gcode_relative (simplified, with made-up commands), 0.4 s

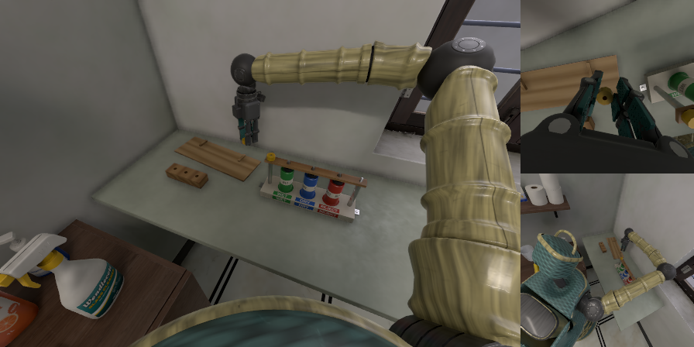R 767 -128 1040, 2 -1 -100, -94 -33 -1, 26. Base. Head -13 44. Camera 130 -20 1463, 70 -17 -69, -23 -97 0

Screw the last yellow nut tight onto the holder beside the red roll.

G91 G1 X-62.9 Y-57.8 Z15.9 A0.2 B0.0 C20.2 S20.1
